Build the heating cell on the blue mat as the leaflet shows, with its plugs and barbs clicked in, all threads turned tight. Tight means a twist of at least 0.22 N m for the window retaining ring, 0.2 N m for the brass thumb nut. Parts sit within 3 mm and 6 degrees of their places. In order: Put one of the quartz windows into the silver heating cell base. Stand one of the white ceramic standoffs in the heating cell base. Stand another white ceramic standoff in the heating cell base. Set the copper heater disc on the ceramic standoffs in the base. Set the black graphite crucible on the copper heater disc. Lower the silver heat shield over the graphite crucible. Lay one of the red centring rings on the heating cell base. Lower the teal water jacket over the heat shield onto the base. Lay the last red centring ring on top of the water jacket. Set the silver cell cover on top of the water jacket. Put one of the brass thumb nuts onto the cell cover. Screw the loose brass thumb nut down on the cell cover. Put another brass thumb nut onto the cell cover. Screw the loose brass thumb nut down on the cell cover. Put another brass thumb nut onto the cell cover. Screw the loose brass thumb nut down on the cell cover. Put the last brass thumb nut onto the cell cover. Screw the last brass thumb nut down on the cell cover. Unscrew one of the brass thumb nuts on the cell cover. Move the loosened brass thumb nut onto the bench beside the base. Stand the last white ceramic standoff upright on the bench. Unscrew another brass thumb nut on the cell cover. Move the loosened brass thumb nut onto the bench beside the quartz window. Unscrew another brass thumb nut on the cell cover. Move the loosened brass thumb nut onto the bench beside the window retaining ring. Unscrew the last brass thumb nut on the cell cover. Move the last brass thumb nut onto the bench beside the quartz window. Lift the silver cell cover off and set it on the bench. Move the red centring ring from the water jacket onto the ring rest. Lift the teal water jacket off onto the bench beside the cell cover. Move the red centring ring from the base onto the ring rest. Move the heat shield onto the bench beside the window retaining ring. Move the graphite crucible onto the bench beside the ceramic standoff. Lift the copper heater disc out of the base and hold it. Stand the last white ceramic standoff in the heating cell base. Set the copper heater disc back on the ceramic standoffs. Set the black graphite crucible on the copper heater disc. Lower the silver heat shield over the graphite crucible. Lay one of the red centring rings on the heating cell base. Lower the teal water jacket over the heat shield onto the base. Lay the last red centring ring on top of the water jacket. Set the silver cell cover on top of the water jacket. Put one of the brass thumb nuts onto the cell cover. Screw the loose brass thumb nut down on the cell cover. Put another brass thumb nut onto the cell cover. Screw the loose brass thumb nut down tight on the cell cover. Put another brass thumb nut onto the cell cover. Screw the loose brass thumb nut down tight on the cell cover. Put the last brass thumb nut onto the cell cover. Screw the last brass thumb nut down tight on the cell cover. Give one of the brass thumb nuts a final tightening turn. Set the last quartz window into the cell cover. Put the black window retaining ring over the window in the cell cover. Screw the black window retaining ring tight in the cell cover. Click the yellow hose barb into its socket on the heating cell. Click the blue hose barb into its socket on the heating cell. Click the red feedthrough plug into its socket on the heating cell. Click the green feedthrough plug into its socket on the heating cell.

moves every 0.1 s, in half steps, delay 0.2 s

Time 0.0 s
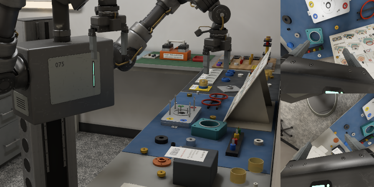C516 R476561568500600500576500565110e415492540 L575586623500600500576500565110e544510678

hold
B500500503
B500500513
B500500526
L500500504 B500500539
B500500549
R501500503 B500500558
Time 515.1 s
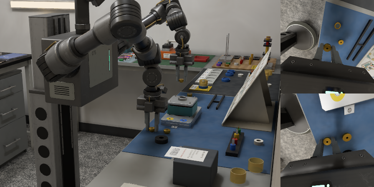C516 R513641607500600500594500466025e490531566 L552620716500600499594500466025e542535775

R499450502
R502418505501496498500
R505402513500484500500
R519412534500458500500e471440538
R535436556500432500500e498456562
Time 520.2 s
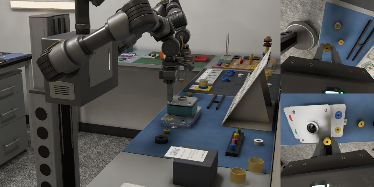C516 R533620640501600500462500408025e501532589 L552620716500600499594500466025e542535775

R499498497501620498500
R499498497500620500500e499496502
R499498497500620500500e498494504
R498498499500620500500e499498502
R498498499500620500500e497496501
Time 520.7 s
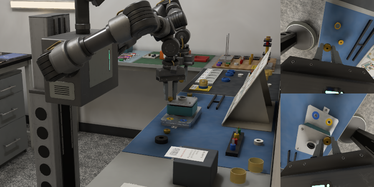C516 R533620640501600500400501491025e501532589 L552620716500600499594500466025e542535775

R498498499500618500500
R498498499500620500500e497496501
R498498499500614500500e497494501
R498498499500574500500
R499498497500530500510
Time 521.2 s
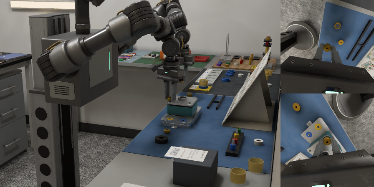C516 R532620640500600499445501584025e501532590 L552620716500600499594500466025e542535775

hold
R499498497500490500500
R499500502500446500500
R499500502500402500500e490480509
R500500500500380500500
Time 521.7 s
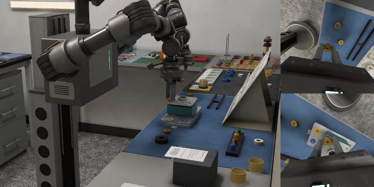C516 R532620640500600499460501592035e501532589 L552620716500600499594500466025e542535775

R498500499500378500500
R498500499500378500500e488476512
R500500500500378500500
R500498500498376499500
R500500500498376499500e487476516
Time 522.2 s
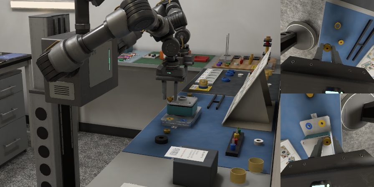C516 R532620640501600500400501508035e498526592 L552620716500600499594500466025e542535775

R500500500500376500500
R500498500500378500500
R500498500500378500500e487478516
R500500500500376500500
R498500499500376500500
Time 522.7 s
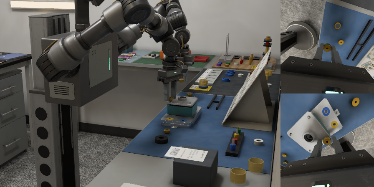C516 R533620640501600500448500414035e495520596 L552620716500600499594500466025e542535775

R498500499500378500500e486480518
R500500500500378500500
R500498500498378499500
R500498500500378500500
R500500500500376500500e495494507
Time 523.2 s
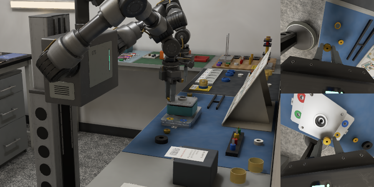C516 R532620640501600500555500416035e492515601 L552620716500600499594500466025e542535775

R500500500500378500500e500500500
R500500500500380500500e501500498
R500500500500378500500e500500500
R500500500500376500500e500500500
R498500499500376500500e502502496
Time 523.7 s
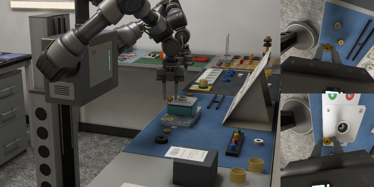C516 R532620640500600500599500512035e491514602 L552620716500600499594500466025e542535775

R498500499500384500487
R500500500500424500500e498498504
R500498500498468499500
hold
R499500497500500500500
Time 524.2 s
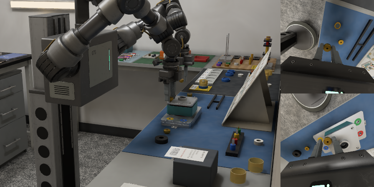C516 R532620640500600500552500585025e491514603 L552620716500600499594500466025e542535775

hold
R499500497500500500495
hold
hold
R499500497500550500500
R499500497500600500500
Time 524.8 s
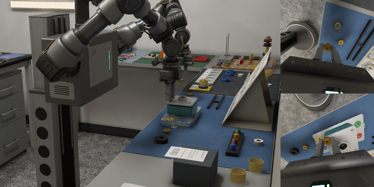C516 R532620640500600500551500586025e491514603 L552620716500600499594500466025e542535775

R499500497502622501500
R499500497502622501500
R499500497500622500500
R499500497500624500500e511516485
R499500497500624500500
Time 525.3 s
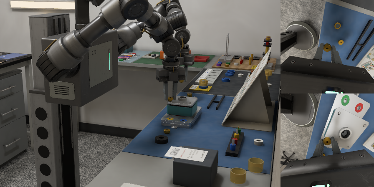C516 R533620640501600501600499503025e494519597 L552620716500600499594500466025e542535775

R499500497500624500500
R499500497500624500500
R499500497500622500500
R499500497500622500500e510518487
R499500497502622501500
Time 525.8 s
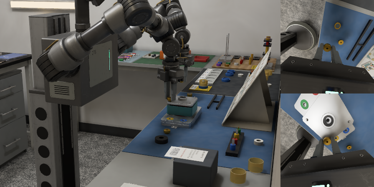C516 R533620640501600500546500411025e497525593 L552620716500600499594500466025e542535775

R499500497500622500500
R499500497500622500500
R499500497500624500500e508518490
R499500497500622500500
R499500497500622500500
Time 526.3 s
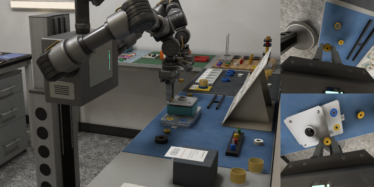C516 R533620640501600500440500420025e500530590 L552620716500600499594500466025e542535775

R499500497500622500500e501504498
R499500497501622498500e497496501
R498500499501624498500e500500500
R498500499500622500500e499498502
R498500499502622501500
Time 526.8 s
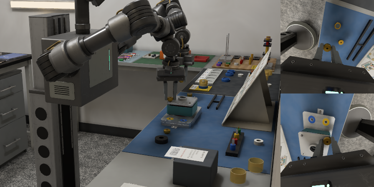C516 R533620640501600499402501518025e501532589 L552620716500600499594500466025e542535775

R498500499500624500500e500498500
R499500497500614500500e497494501
R499500497500574500500
R499500497500530500500
R499500497500506500500
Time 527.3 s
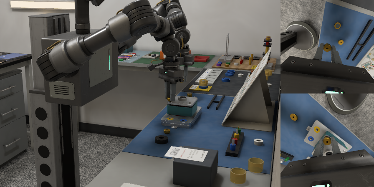C516 R532620640501600499460501591025e501532589 L552620716500600499594500466025e542535775

R499500497500502500500
hold
R499500497500500500510
R499500497500498500500
R499500497500488500500
R499500497500446500500
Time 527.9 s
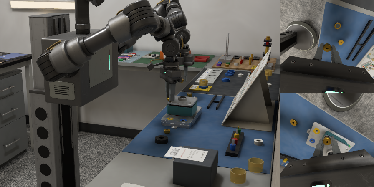C516 R532620640501600500463501593025e501532589 L552620716500600499594500466025e542535775

R499500497500402500500e492480510
R499500497499382502500
R498500499497374501500
R499500502500376500500e488476514
R501500503500376500500
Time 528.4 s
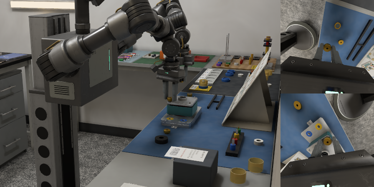C516 R532620639500600499413500548035e500528591 L552620716500600499594500466025e542535775

R500498500500376500500
R498498499500376500500e486478512
R501500498500378500500
R500500500500378500500
R500500500500378500500e487476516
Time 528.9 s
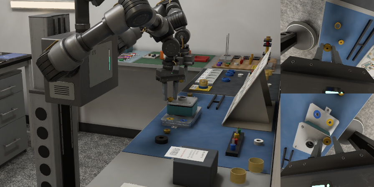C516 R532620640501600500419500442035e496523595 L552620716500600499594500466025e542535775

R500500500500376500500
R500498500501378498500
R500500500501378498500
R500500500500378500500e486480523
R500500500498378499500
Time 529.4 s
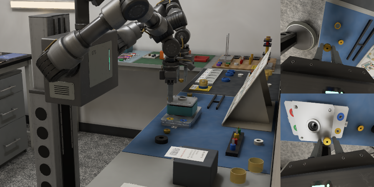C516 R532620640501600500517500401035e493518598 L552620716500600499594500466025e542535775

R498498499498378499500
R498498499500378500500e496494505
R500500500500378500500e502502496
R501500498500376500500e503504497
R500500500499376502500e502502501
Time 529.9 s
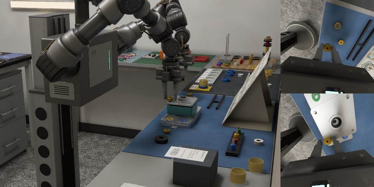C516 R532620640501600500596499472035e491515602 L552620716500600499594500466025e542535775

R499500502500378500500e501500503
R500500500500376500500
R499500497500386500487
R498500499500426500500
R500500500500468500500
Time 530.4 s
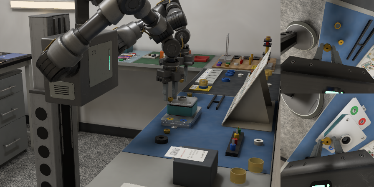C516 R532620640500600500567500574035e491513604 L552620716500600499594500466025e542535775

R500500500
hold
hold
R499500497498500499495
hold
hold
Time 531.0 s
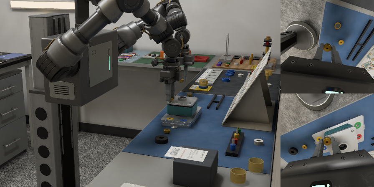C516 R532620640500600501548499588025e490513605 L552620716500600499594500466025e542535775

R499500497500550500500
R499500497500600500500
R499500497502622501500
R499500497502618501500
R499500497500590500500e507512488
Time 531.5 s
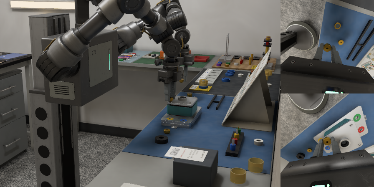C516 R532620640501600500582500558025e492515601 L552620716500600499594500466025e542535775

R499500497500562500500
R499500497500546500500
R499500497500542500500
R499500497500540500500
R499500497500546500500
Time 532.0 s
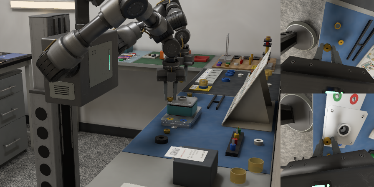C516 R533620640501600501600499495025e494518598 L552620716500600499594500466025e542535775

R499500497500574500500
R499500497500604500500e508514486
R499500497500620500500
R499500497500624500500
R499500497502622501500
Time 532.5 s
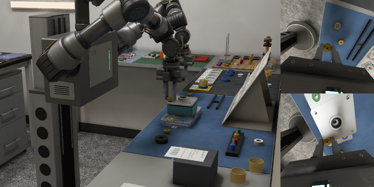C516 R533620640501600500575499434025e496521595 L552620716500600499594500466025e542535775

R499500497502622501500e511518485
R499500497500622500500
R499500497500624500500
R499500497500624500500
R499500497500622500500e510520491
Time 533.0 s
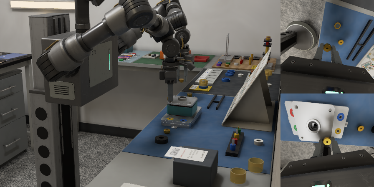C516 R533620640501600500473500404025e499527591 L552620716500600499594500466025e542535775

R499500497500622500500
R499500497500624500500
R498500499501622498500e508516492
R498500499501622498500e498498499
R498500499500624500500
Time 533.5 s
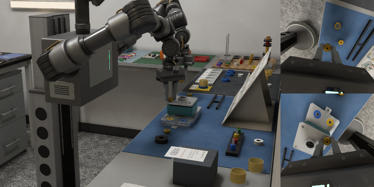C516 R533620640501600499402500482025e502532589 L552620716500600499594500466025e542535775

R498500499500618500500e500500500
R499500497500590500500e495490502
R499500497500560500500
R499500497500544500500
R499500497500540500500
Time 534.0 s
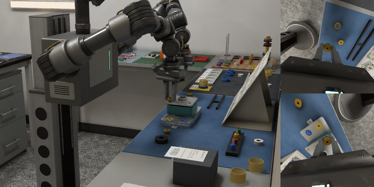C516 R532620640501600499429501570025e501532590 L552620716500600499594500466025e542535775

R499500497500540500500
R499500497500538500500e501502498
R499500497500526500500
R499500497500512500510
hold
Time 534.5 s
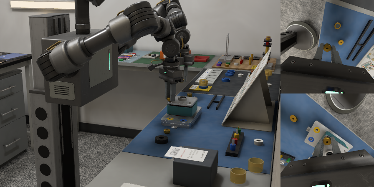C516 R532620640500600499458501591025e502533589 L552620716500600499594500466025e542535775

R499500497500488500500
R499500497500446500500
R499500497500404500500
R499500497500380500500e489476511
R500500500500374500500
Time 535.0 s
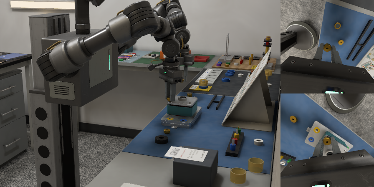C516 R532620640501600499440501580025e501532589 L552620716500600499594500466025e542535775

R499500502500376500500
R499500502498378499500e488476514
R500500500498378499500
R500498500500376500500
R500498500500378500500e488478512
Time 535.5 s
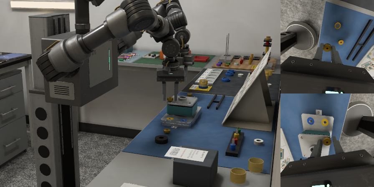C516 R532620640501600499402501481035e498526593 L552620716500600499594500466025e542535775

R500500500500376500500
R500500500500376500500
R500500500500376500500e487478516
R498500499498378499500
R498498499498378499500
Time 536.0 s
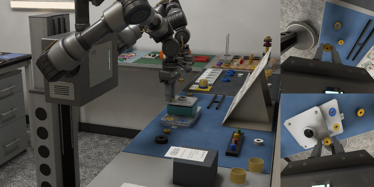C516 R533620640501600500475500403035e495520596 L552620716500600499594500466025e542535775

R500498500500378500500
R500500500500378500500e487480521
R500500500500376500500
R500498500500376500500e492490514
R500500500500378500500
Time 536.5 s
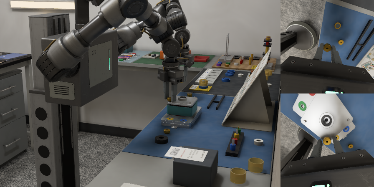C516 R532620640501600500576499435035e492515602 L552620716500600499594500466025e542535775

R500500500500378500500e500500500
R498500499500378500500e503502499
R500500500500376500500e504504495
R500500500498376499500
R500500500498384499486
